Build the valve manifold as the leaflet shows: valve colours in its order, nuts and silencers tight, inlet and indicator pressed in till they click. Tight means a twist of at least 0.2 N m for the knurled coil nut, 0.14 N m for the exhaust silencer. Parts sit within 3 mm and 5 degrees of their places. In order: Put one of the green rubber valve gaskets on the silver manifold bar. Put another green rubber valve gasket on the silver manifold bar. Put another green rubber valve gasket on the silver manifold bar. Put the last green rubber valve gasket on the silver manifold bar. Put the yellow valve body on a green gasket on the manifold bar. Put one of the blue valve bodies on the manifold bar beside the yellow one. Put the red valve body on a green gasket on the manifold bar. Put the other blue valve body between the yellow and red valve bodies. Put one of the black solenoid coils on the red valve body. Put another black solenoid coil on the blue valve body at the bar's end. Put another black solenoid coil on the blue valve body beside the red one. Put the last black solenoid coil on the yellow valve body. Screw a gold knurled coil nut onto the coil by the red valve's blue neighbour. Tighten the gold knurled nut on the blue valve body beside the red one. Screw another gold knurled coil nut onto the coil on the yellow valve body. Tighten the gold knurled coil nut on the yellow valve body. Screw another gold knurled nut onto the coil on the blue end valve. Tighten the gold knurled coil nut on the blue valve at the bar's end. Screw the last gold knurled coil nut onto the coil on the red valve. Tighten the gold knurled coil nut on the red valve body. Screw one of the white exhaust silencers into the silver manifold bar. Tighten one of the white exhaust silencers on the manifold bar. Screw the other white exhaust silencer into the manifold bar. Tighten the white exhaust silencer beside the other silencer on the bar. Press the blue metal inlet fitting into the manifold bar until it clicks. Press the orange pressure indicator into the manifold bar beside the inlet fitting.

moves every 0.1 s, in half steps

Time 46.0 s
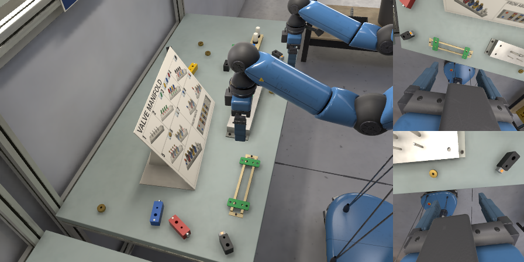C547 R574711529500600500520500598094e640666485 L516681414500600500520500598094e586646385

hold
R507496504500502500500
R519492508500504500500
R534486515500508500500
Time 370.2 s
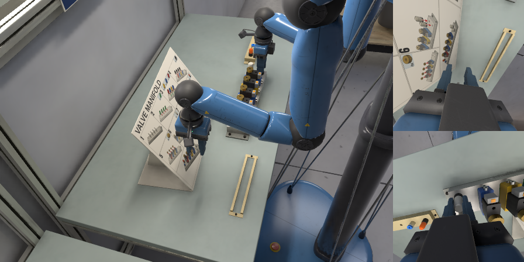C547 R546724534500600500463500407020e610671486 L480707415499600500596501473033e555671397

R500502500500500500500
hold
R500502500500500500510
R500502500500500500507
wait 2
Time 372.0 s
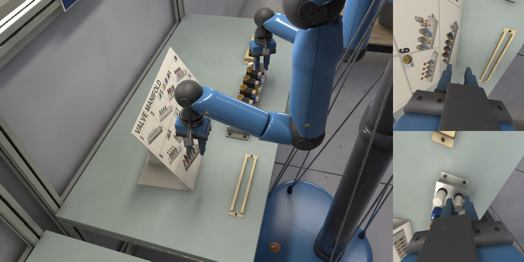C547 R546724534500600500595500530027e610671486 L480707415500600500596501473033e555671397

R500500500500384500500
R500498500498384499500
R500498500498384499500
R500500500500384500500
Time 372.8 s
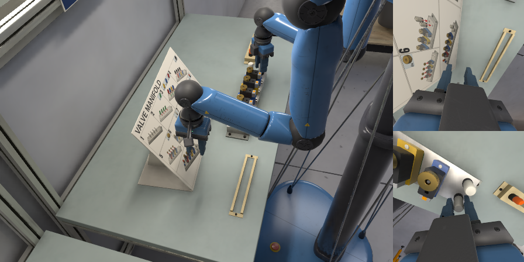C547 R546724534500600500452500588027e610671486 L480707415500600500596501473033e555671397

R500500500500384500500
R500500500500384500500
R500498500500382500500
R500498500500382500500
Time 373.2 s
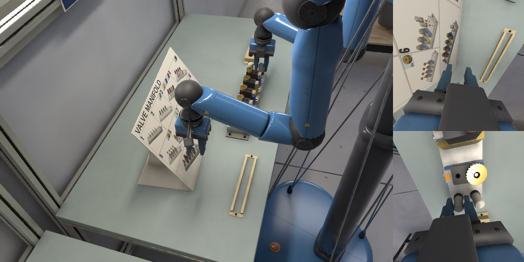C547 R546724534500600500402500518027e610671486 L480707415500600500596501473033e555671397

R500500500500384500500
R500500500500384500500
R500500500500392500500
R500500500499434502500
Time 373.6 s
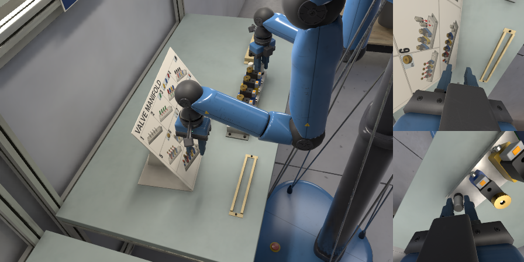C547 R546724534500600500419500441027e610671486 L480707415500600500596501473033e555671397

R502500501499478502500
R502500501500496500500
hold
R500498500500500500472
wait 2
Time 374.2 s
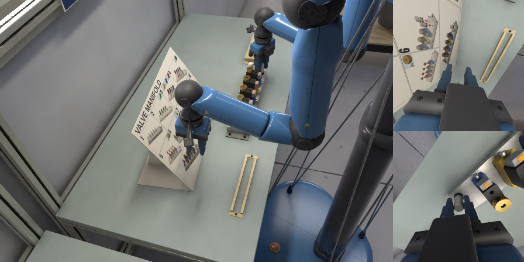C547 R546724534500600500422500437027e610671486 L480707415500600500596501473033e555671397

hold
hold
hold
R501500498500508500500
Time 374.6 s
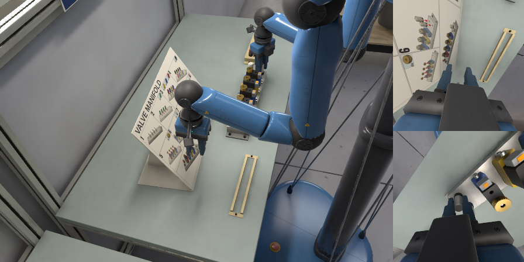C547 R546724534500600500422500438020e610671486 L480707415500600500596501473033e555671397

R501500498500550500500
R500500500500594500500
R500500500500612500500
R500500500500616500500
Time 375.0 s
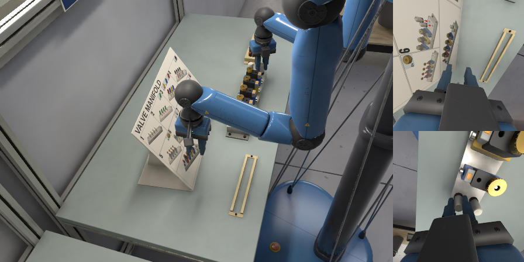C547 R546724534500600500400500491020e610671486 L480707415500600500596501473033e555671397

R500500500500616500500
R500500500500616500500
R500500500500616500500
R498500499500616500500
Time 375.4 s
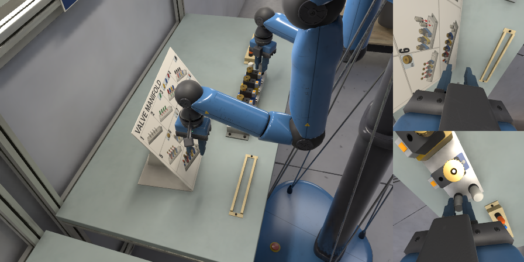C547 R546724534500600500423500564020e610671486 L480707415500600500596501473033e555671397

R498500499500616500500
R498500499500616500500
R500500500500616500500
R500500500500616500500
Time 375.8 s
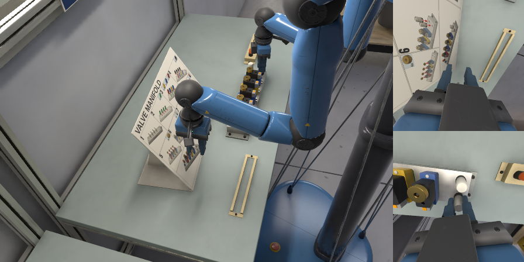C547 R546724534500600500511500599020e610671486 L480707415499600500596501473033e555671397

R499500502500618500500
R499500502500618500500
R499500502500616500500
R499500502500616500500
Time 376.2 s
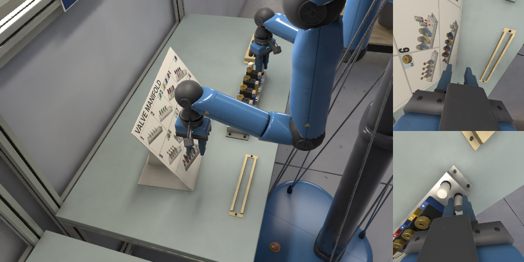C547 R546724534500600500584500554020e610671486 L480707415499600500596501473033e555671397

R499500502500616500500
R499500502500616500500
R499500502500616500500
R499500502500616500500
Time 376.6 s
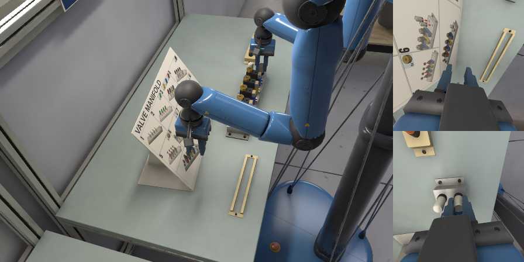C547 R546724534500600500595500469020e610671486 L480707415500600500596501473033e555671397

R502500501500616500500
R502500501500616500500
R502500501500616500500
R502500501500616500500
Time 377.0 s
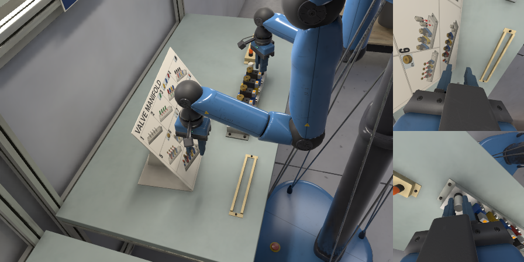C547 R546724534500600500536500407020e610671486 L480707415500600500596500473033e555671397

R502500501500616500500
R502500501500608500500
R500500500500568500500
R500500500500524500500
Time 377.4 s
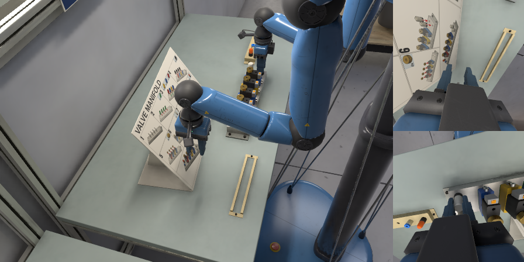C547 R546724534500600500465500406020e610671486 L480707415500600500596501473033e555671397

hold
hold
R500500500500500500510
R502500501500500500507
hold
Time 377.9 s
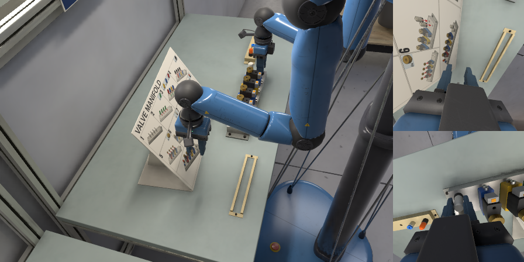C547 R546724534500600500463500407030e610671486 L480707415500600500596501473033e555671397

hold
R501500498500492500500
R500500497500450500500
R498500499500406500500
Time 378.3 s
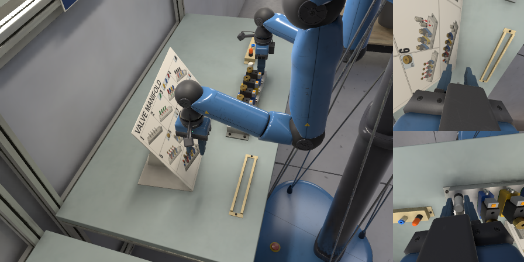C547 R546724534500600500489500401027e610671486 L480707415500600500596501473033e555671397

R500500500500388500500
R500498500500386500500
R500498500500384500500
R500500500500384500500
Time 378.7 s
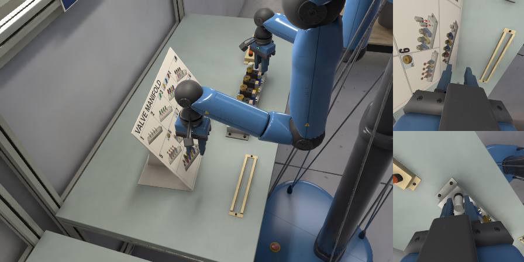C547 R546724534500600500569500428027e610671486 L480707415500600500596501473033e555671397

R500500500500384500500
R500500500500382500500
R500500500500384500500
R500500500500384500500
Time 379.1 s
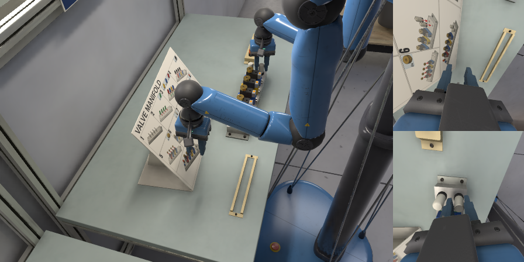C547 R546724534500600501600500508027e610671486 L480707415500600500596501473033e555671397

R500500500498384499500
R500500500498384499500
R500498500500384500500
R500498500500384500500
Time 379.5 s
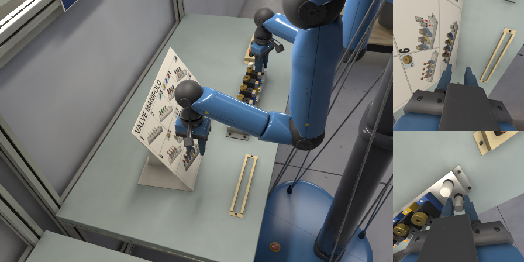C547 R546724534500600500566500575027e610671486 L480707415500600500596501473033e555671397

R500500500500384500500
R500500500500382500500
R502500501500384500500
R502500501500384500500
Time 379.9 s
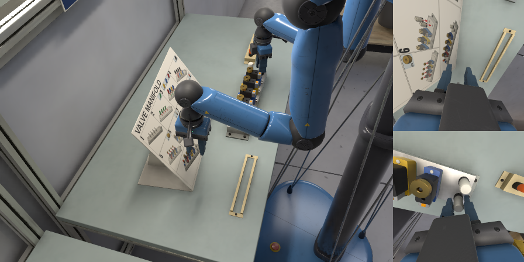C547 R546724534500600500473500596027e610671486 L480707415500600500596501473033e555671397

R500500500500384500500
R501500498500384500500
R500498500500384500500
R500498500500384500500
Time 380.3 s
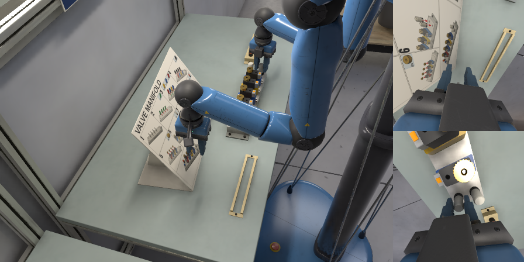C547 R546724534500600500408500540027e610671486 L480707415500600500596501473033e555671397

R500500500500382500500
R500500500500384500500
R500500500500384500500
R500500500500392500500
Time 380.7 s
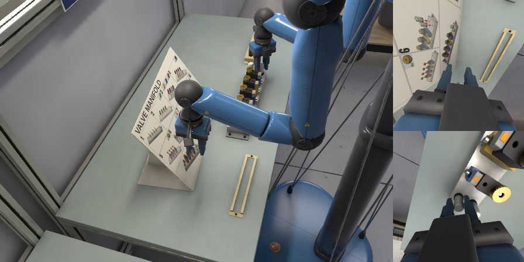C547 R546724534500600500411500455027e610671486 L480707415500600500596501473033e555671397

R500500500500432500500
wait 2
R500498500500500500500
hold
R500500500500500500472
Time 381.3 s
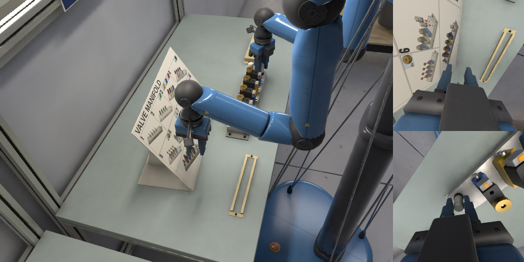C547 R546724534500600500422500438027e610671486 L480707415500600500596501473033e555671397

hold
hold
hold
R500500500500508500500
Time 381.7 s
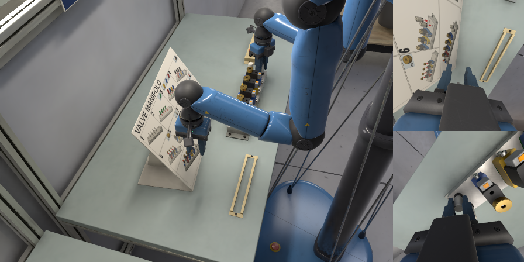C547 R546724534500600500422500438020e610671486 L480707415500600500596501473033e555671397

R500500500500550500500
R500500500500594500500
R500500500500612500500
R500500500500614500500
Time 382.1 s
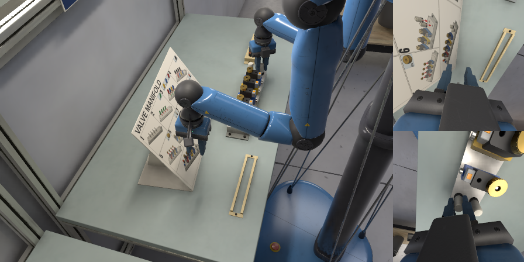C547 R546724534500600500400500492020e609671486 L480707415500600500596501473033e555671397

R500500500500616500500
R500500500500616500500
R500500500500616500500
R500500500500616500500
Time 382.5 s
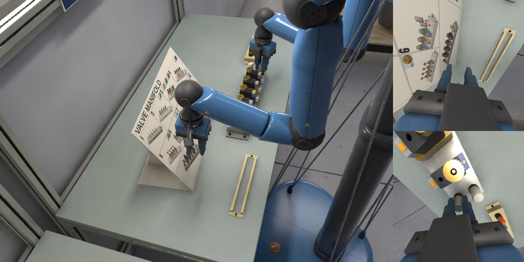C547 R546724534500600500430500572020e610671486 L480707415500600500596501473033e555671397

R500500500500616500500
R500500500500618500500
R500500500500618500500
R500500500500616500500
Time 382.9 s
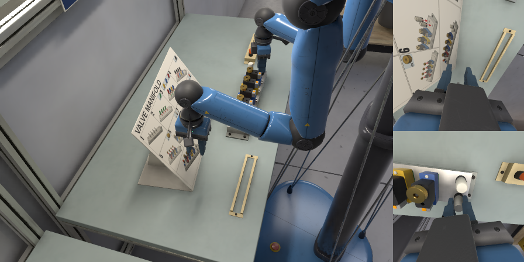C547 R546724534500600500512500599020e610671486 L480707415500600500596501473033e555671397

R499500502500616500500
R499500502500616500500
R499500502500616500500
R499500502500616500500
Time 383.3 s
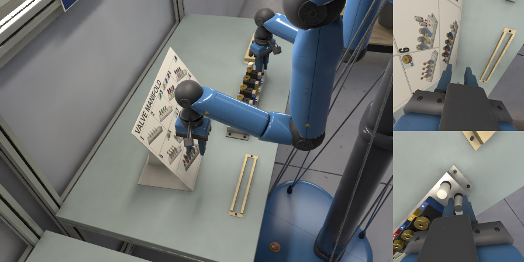C547 R546724534500600500584500554020e610671486 L480707415499600500596501473033e555671397

R499500502500616500500
R499500502500616500500
R499500502500618500500
R500500500500616500500
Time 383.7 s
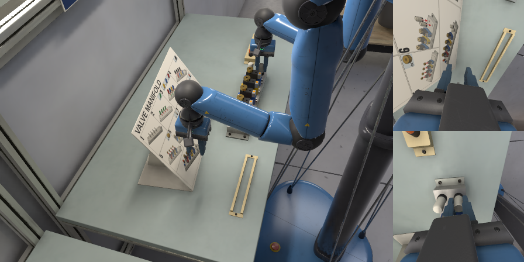C547 R546724534500600500595500469020e610671486 L480707415500600500596501473033e555671397

R502500501500616500500
R502500501500616500500
R502500501500618500500
R500500500500616500500
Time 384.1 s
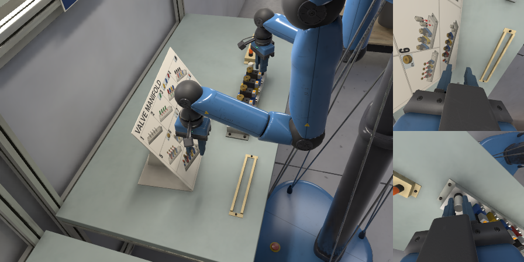C547 R546724534500600500536500407020e610671486 L480707415500600500596500473033e555671397

R500500500500616500500
R500500500500608500500
R500500500500568500500
hold
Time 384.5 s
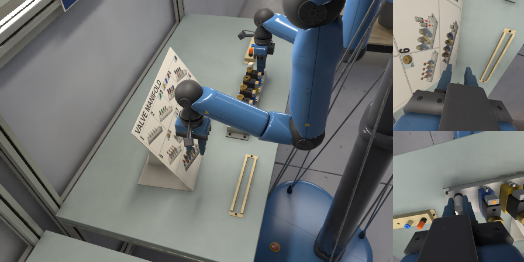C547 R546724534500600500464500407020e610671486 L480707415500600500596501473033e555671397

hold
hold
R500500500500500500510
R500500500500500500507
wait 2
